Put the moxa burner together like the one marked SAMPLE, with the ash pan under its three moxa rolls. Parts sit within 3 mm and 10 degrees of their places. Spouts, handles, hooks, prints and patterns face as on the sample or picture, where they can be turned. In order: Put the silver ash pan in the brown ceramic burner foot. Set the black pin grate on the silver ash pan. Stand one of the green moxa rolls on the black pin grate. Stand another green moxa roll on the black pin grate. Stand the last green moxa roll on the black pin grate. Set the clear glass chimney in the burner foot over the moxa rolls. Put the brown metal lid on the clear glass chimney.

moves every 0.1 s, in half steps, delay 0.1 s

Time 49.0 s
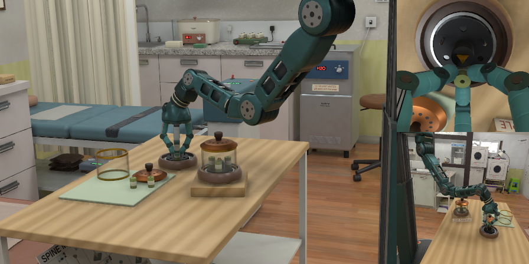C514 R479626723497600502587503451013t500485652i512507652m487508652e538581665

hold
R500502500
R501498502499502498500t500506497i493496496m508496496
R501498502t500502499i497499499m503498499
Rt500499500i501500500m499500500
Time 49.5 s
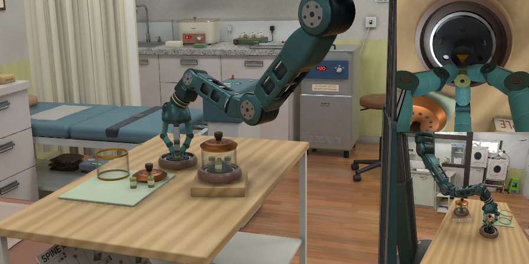C514 R479625723498600501587503450014t500484652i513507652m486508652e538581665

Rt500499500m499501500
R500500500t500498500i501501500m498501500
Rt500498500i502501500m498501500
hold
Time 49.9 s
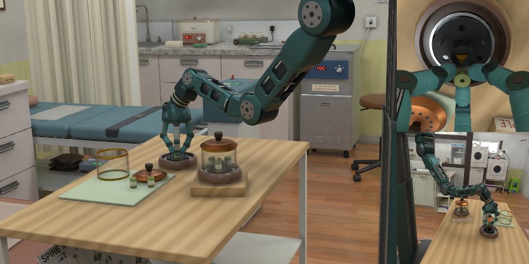C514 R479625723498600501587503450018t500482652i514508652m485509652e538581665

hold
R500498500t500499500i502501500
R500486500
R499472498t500497500i503502500m498501500
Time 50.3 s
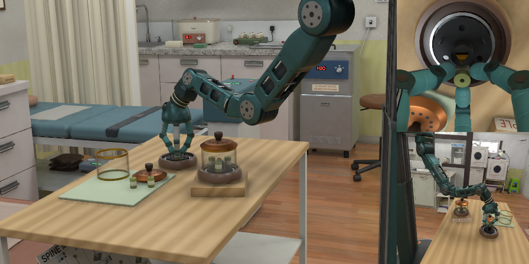C514 R479625723498600501587502450022t500481652i516510652m483510652e538581665

R496452493500496500500m497502500
R491440482500494500500
R474444459500490500500
R459460434499486498500
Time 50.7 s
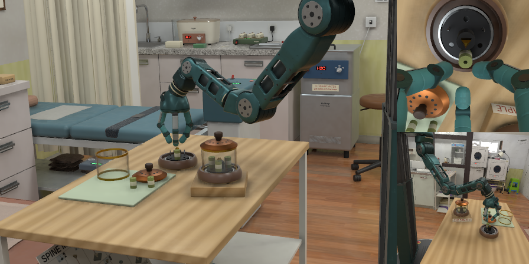C514 R477614719497600502589503454027t500478652i519511652m481511652e536580665

R445482411499480498500
R439500403499478498500
R437512400499476498500
R439518401499476498500
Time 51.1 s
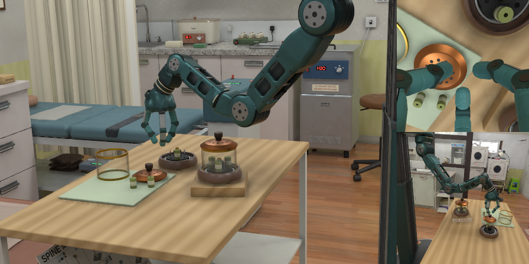C514 R463613698499600501595501470028t500478652i519511652m480511652e530581657

R439524401499476498500
R441526404497478499500
R446528413497482499500
R454528425500486500500
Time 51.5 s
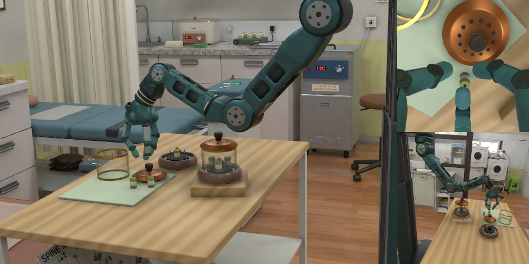C514 R452619679500600500599500484028t500478652i519511652m480511652e525582649

R467524445500492500500
R481516467500496500500
R491508487
hold
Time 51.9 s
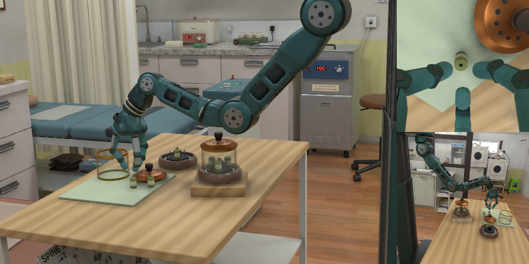C514 R448621673500600501599500487028t500478652i519511652m480511652e523581645

hold
hold
hold
R500506500
R500516500
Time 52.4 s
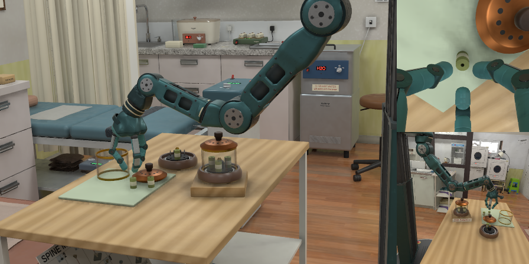C514 R448622673500600500599500487028t500478652i519511652m480511652e524582645

R500530500
R500536500
R500534500
R500524500t500503500i498499500m502499500
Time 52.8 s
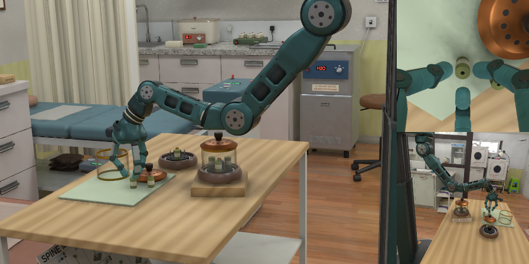C514 R448629673500600500599500487028t500478652i519511652m480511652e525583644

R500514500t500505500i497498500m504498500
R500508500t500505500m504498500
Rt500505500i496498500m504497500
Rt500505500i496498500m504497500
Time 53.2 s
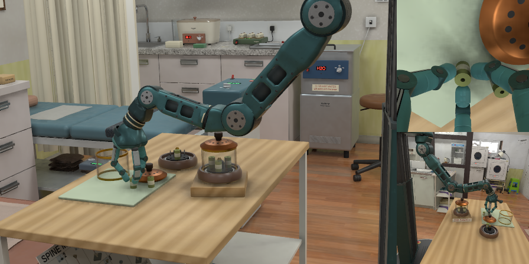C514 R448630673500600500599500487018t500484653i515509652m485509653e525583644

Rt500505500m504497500
R500500500498500501500t500501499i499499499m502499499
Rt500504497i494497497m506496496
Rt500507496i490494495m510494494
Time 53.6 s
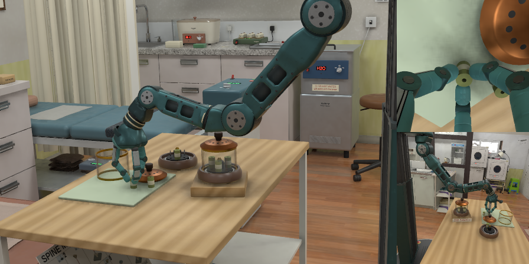C514 R448630673500600500599500487015t500485652i514508652m486508652e525583644

Rt500509496i489494494m511494494
hold
hold
R500488500
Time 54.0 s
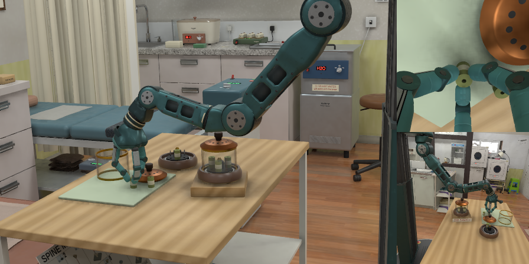C514 R448630673500600500599500487014t500486652i514508652m486508652e525583644

R501474502
R504452507500502500500
R512436519502504499500
R527436543502508499500
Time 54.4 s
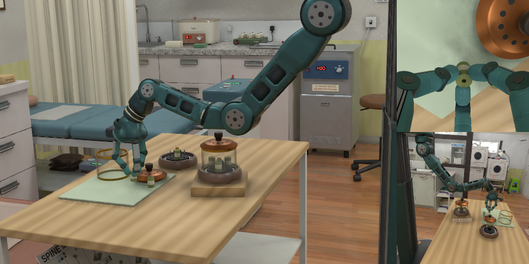C514 R449622675500600500599500486014t500486652i514508652m486508652e524582645

R540446569499512498500
R552460588499516498500
R556472595501518497500
R560484597501520497500
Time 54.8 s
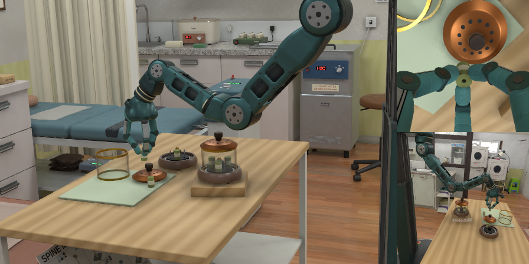C514 R459613691501600500597499475014t500486652i514508652m486508652e527580653

R558488598501520497500
R558492598501520497500
R557496597501520497500
R560502597501520497500
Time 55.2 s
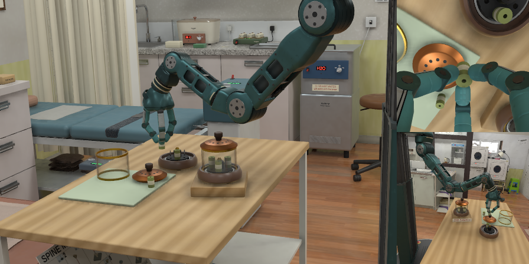C514 R471611711502600500592498462014t500486652i514508652m486508652e531578663

R557506597501518497500
R552510588501514497500
R543514574502510499500
R531514551502506499500
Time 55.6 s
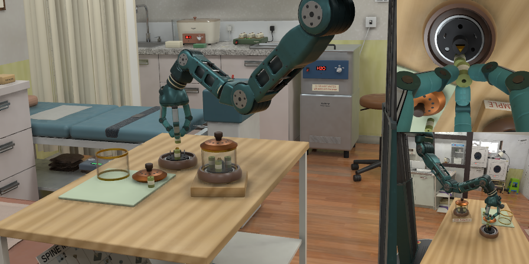C514 R482613729504600500588497452014t500486652i514508652m486508652e535574672

R519512533
R509508513
R504504503
hold
